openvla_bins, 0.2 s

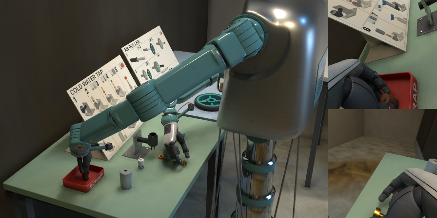R 72 180 1565, 49 86 14, -47 40 -79, 21, tips 15 22 124, 15 71 125, 6 43 74. L -270 215 1483, 1 90 44, 33 42 -85, 17, tips 15 -30 125, 22 -62 126, 4 -62 125. Base. Camera 886, -1 -90 -44

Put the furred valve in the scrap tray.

129 135 131 128 128 128 37 128 130 128 128 126 128 128 128 128 128 124 126 128 128 128 69 128 133 128 128 123 128 128 124 128 128 128 128
